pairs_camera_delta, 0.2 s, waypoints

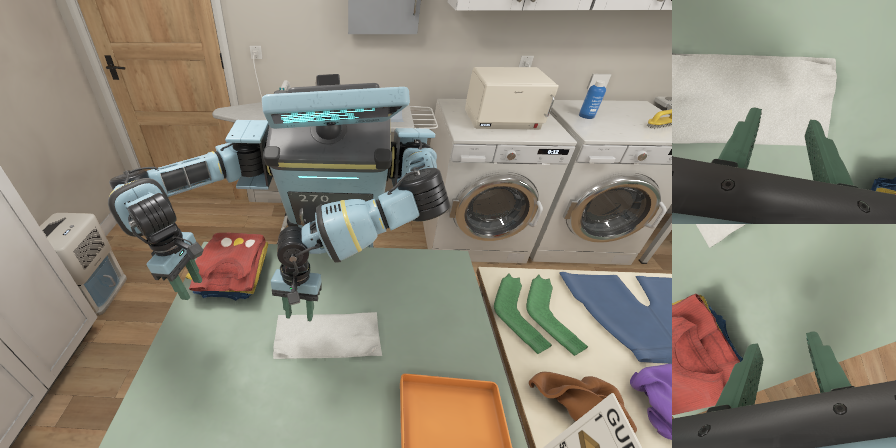R -344 147 895, 15 80 58, -25 60 -76, 44. L -92 226 951, 1 84 54, -98 -9 17, 44. Base. Camera 869, -1 -78 -62

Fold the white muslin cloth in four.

R: position x=-20 y=-11 z=+1 rotation rx=+0.1 ry=+0.1 rz=+0.1 | L: position x=-49 y=+22 z=+37 rotation rx=-1.5 ry=-5.2 rz=-3.9 | base forward=+0 left=+0 turn_left=+0.0
